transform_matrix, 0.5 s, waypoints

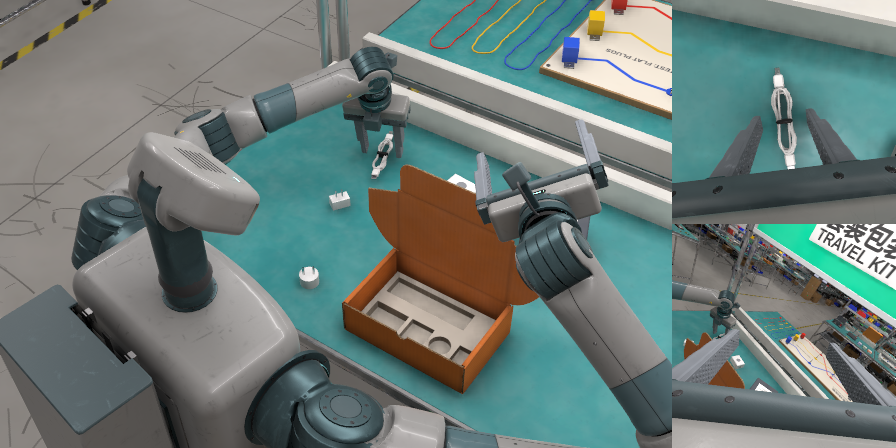R 530 -153 485, 72 67 -19, 69 -63 37, 128. L 765 382 27, 22 13 -97, 52 -86 0, 64. Base. Camera -292 -707 1317, 45 54 -71, 73 -68 -5
right matrix: -0.125 0.687 0.716 0.530 0.394 -0.628 0.671 -0.153 0.911 0.366 -0.192 0.485; gripper: 0.128
left matrix: 0.827 0.516 0.223 0.765 0.499 -0.857 0.131 0.382 0.259 0.003 -0.966 0.027; gripper: 0.064
base: 0.000 0.000 0.000

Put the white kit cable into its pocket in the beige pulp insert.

right matrix: -0.126 0.686 0.716 0.531 0.394 -0.628 0.671 -0.153 0.910 0.367 -0.191 0.485
left matrix: 0.827 0.516 0.224 0.765 0.499 -0.857 0.131 0.382 0.260 0.003 -0.966 0.027; gripper: 0.022
